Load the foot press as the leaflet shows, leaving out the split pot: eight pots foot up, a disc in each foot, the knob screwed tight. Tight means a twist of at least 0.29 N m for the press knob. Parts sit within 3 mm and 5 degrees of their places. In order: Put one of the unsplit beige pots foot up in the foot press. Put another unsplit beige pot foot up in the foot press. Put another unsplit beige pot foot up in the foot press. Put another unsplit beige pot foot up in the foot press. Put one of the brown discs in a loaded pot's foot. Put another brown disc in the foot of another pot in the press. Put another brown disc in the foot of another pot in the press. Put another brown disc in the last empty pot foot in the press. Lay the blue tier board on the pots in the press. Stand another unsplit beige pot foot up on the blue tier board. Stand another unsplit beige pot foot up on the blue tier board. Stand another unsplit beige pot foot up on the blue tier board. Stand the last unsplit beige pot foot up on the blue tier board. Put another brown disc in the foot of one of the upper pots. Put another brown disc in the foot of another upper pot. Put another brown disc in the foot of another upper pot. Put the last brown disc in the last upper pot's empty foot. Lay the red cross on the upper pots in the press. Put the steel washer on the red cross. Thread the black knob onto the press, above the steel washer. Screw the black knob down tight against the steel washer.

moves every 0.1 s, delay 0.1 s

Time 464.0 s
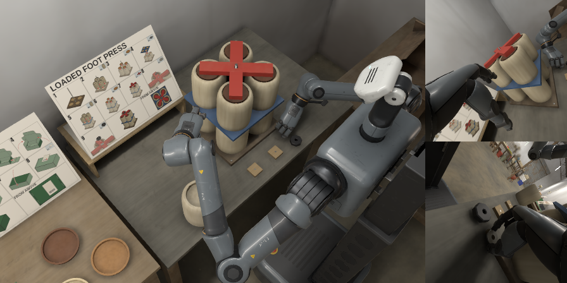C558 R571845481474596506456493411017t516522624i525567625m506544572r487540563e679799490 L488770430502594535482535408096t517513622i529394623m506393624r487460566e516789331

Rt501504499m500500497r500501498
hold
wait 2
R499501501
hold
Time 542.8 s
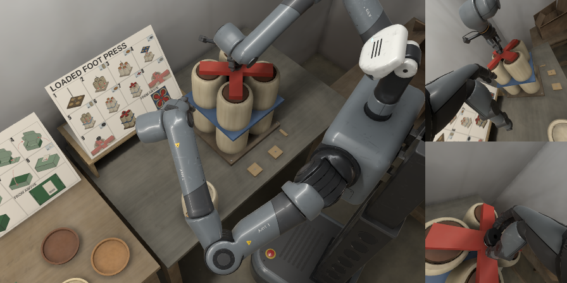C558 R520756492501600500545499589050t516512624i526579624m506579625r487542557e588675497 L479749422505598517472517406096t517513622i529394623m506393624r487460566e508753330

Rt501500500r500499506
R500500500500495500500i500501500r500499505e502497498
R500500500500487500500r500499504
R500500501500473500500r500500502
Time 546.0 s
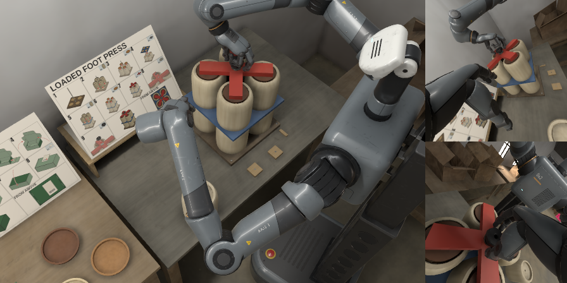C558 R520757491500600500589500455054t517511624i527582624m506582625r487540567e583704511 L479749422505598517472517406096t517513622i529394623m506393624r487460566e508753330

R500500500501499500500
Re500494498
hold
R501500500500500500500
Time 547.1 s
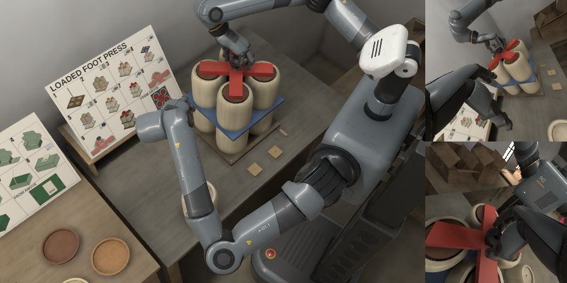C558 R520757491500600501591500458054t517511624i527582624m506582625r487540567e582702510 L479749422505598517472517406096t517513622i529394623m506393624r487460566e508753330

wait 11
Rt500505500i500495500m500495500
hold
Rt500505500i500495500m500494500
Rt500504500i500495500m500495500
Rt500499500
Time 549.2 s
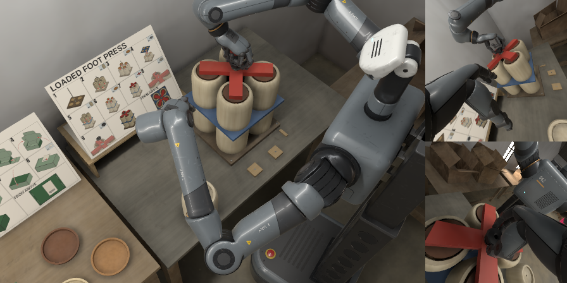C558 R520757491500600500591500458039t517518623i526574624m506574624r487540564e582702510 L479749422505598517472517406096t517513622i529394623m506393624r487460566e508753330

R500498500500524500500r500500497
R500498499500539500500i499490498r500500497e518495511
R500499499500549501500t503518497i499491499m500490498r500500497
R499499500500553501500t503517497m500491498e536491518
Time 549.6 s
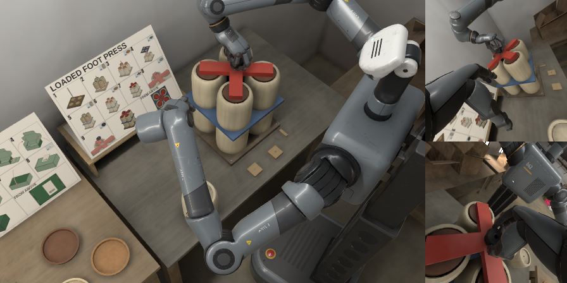C558 R520757491501600501571500430038t516518623i526574624m506573624r487540561e586701512 L479749422505598517472517406096t517513622i529394623m506393624r487460566e508753330

R499499500499554500500t502516497i499492499r500501498
R499499500500554500500t502514498m500492498r500501498e545487514
R500499500500554501500t501512498i499493499m500493498
R500499500500554501500t501511499i500494499m500494499r500501499e548482505
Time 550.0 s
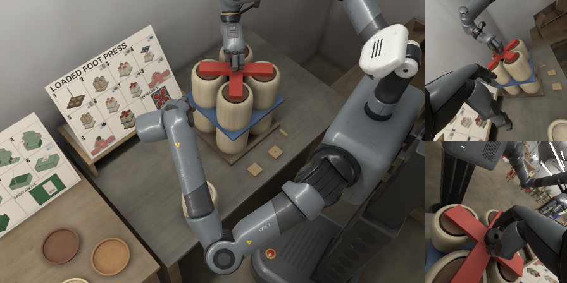C558 R520757491501600501499501400039t517518623i526574625m506573624r487541558e603697520 L479749422505598517472517406096t517513622i529394623m506393624r487460566e508753330

R500499501500552501500i500495499
R499499501501550501500t502510499m500495499r500501499e537477494
R499500501501547501500
R500500500500541501500t501508499i500496500m500496499
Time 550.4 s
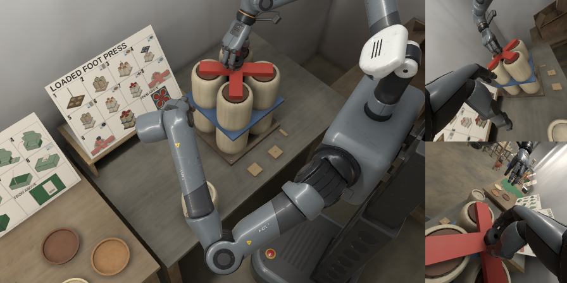C558 R520757491501600501429501430039t517518624i526574624m506573625r486542557e621689520 L479749422505598517472517406096t517513622i529394623m506393624r487460566e508753330

R500500500500536500500e512475486
R500500500500535500500t501507499m500497499
R500500499500535500500i500497499r500500501e503484489
R500500499500535500500t501506499i500498499m500498499e501500500
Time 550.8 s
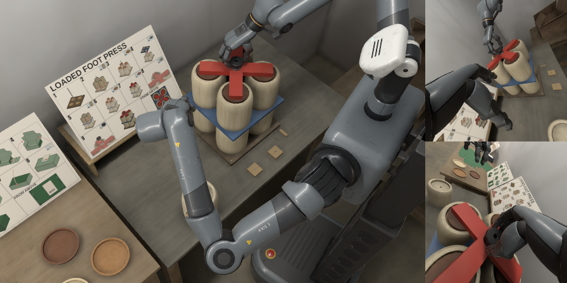C558 R520757492501600500402501479039t517517624i526574625m506573625r486543556e627679515 L479749422505599516472517406096t517513622i529394623m506393624r487460566e508753330

R500500500501536500500t502505500m500499500r500499502e497511508
R501500500501542500500t503507500i500497500m500498500r500499502
R500499500501550500500t503510498i500495499m500496499r500500501
R499499500501554500500t502510498r500501499
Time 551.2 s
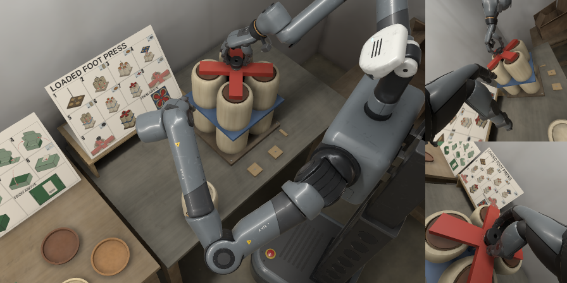C558 R520757492501600500406501534039t516518624i526574624m506573625r487542558e625680515 L479749422505599516472517406096t517513622i529394623m506393624r487460566e508753330

R499500500501554500500t502508499
R500499500501554500500t502509499e452486476
R500499500501555499500t503511498m500496499r500500499
R500499500501555499500t503512498e453495472
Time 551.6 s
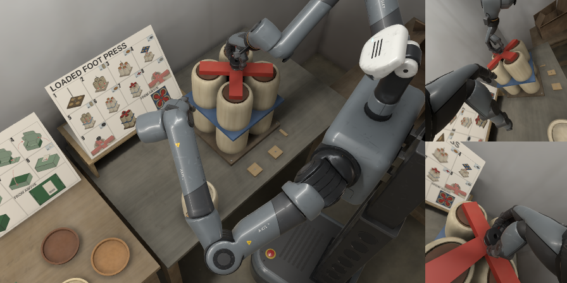C558 R520757492500600500458500591039t516517624i526573624m506572624r486543557e608674508 L479749422505599516472517406096t517513622i529394623m506393624r487460566e508753330

R500499500501553499500e458496470
R499499500500544499500
R499499500500532499500t503510499m500497500
R500499500500518499500t501503500i500498500m500499500
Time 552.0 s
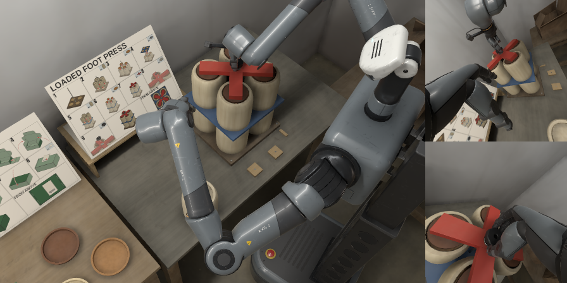C558 R520757492500600500531500595039t516518623i526573624m506572624r486543557e591672497 L479749421505598517472517406096t517513622i529394623m506393624r487460566e508753330

Rt500499500i500501500m500500499
Rt501499500m500501500
Rt501499500i500502500m500502500
Rt501498500i500503500m500503500
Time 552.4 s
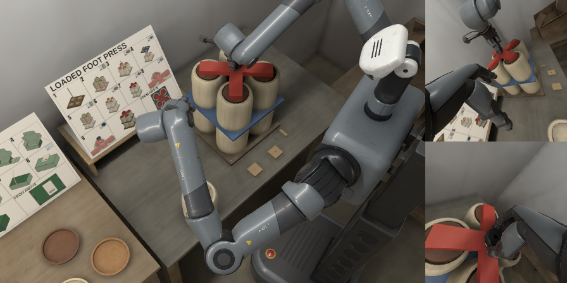C558 R520757492500600501545499589042t515515623i526574624m506573624r486543557e588673496 L479749422505598517472517406096t517513622i529394623m506393624r487460566e508753330

Rt501495500i501505500m500506500r500500501
Rt501495500i501506500m500507500r500499505
Rt501498500r500497506
Rr500498507
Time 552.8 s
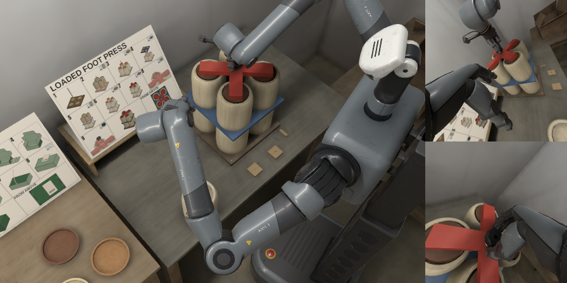C558 R520757492500600501545499589051t516511623i526579624m506579625r487542558e588673496 L479749422505598517472517406096t517513622i529394623m506393624r487460566e508753330

R500500500500499500500r500499505
R500500500500493500500
R500500500500484500500r500500502e509495503
R500500501500469500500
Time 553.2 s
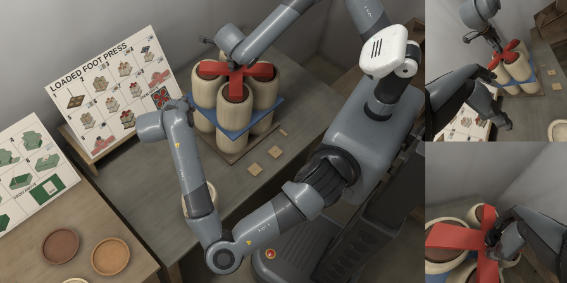C558 R520757492500600501542499591053t517511623i527581624m506582625r487540565e589673496 L479749422505598517472517406096t517513622i529394623m506393624r487460566e508753330

R500499501500455500500
R501500501499448500500e540499523
R501500500499446500500
R501500500499446500500
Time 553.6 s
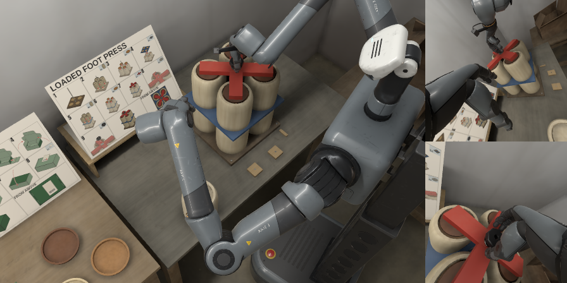C558 R520757492501600500483500599053t517511623i527581624m506582625r487540566e601672503 L479749422505598517472517406096t517513622i529394623m506393624r487460566e508753330

R500500500499446501500e547515525
R500500500499446501500
R500499499500447501500
R500500500500453501500e528513510
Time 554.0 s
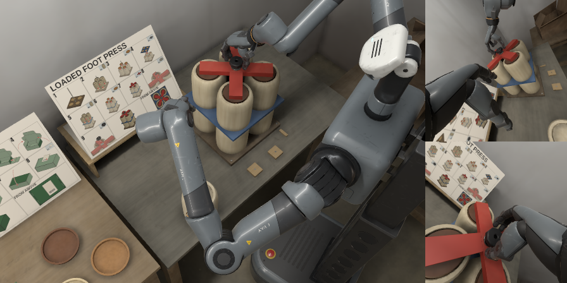C558 R520757492502600500417501556053t517511623i527581624m506582625r487540567e620677513 L479749422505598517472517406096t517513622i529394623m506393624r487460566e508753330

R500500501499458501500
R499499501499461500500
R499499500499463500500e502511506
R499500500500465500500e498521512
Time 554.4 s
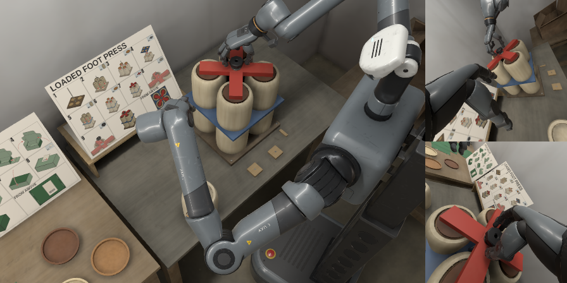C558 R520757492501600501400501494053t517511623i527581624m506582624r487540567e628682517 L479749422505598517472517406096t517513622i529394623m506393624r487460566e508753330

R500500501500464500500e494530516
R501500502500459500500e486534516
R501500500499455500500
R500500499499451499500
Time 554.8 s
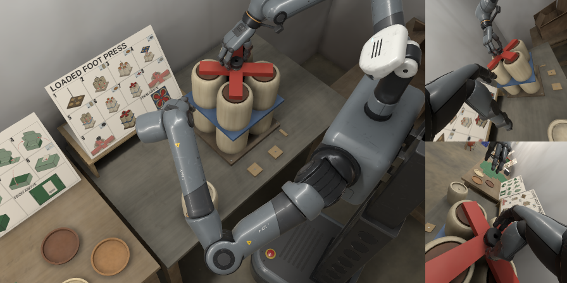C558 R520757492501600501418501442053t517511623i527581624m506582624r487540567e625693522 L479749422505598517472517406096t517513622i529394623m506393624r487460566e508753330

R499500498500448499500
R499500498500446499500
R500500500500446499500e451514491
R501501500500446499500
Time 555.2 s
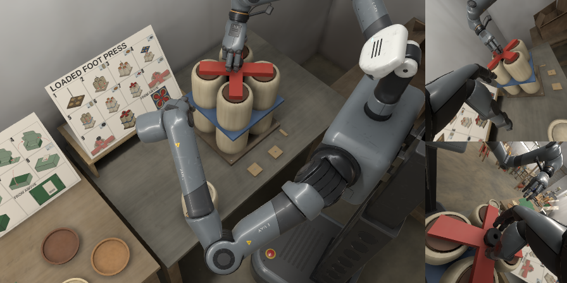C558 R520756491500600500480500402053t517511623i527581624m506582624r487540567e609702523 L479749422505598517472517406096t517513622i529394623m506393624r487460566e508753330

R501500500500446499500e454508482
R501501500501446499500e457502479
R501500500502447499500
R501500500502456499500e474500483
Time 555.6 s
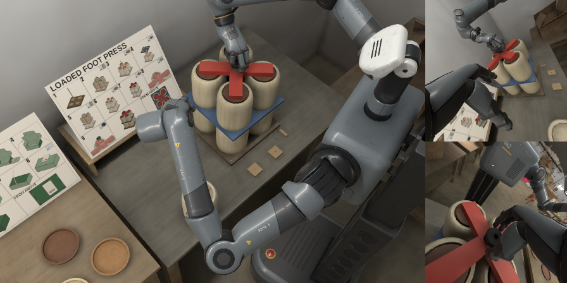C558 R520757491499600499556499417053t517511623i527581624m506582624r487540567e590706516 L479749422505599516472517406096t517513622i529394623m506393624r487460566e508753330

R501500501501468499500e483494486
R501499502501481499500
R500499501502491500500e494493494
R500500500501496500500
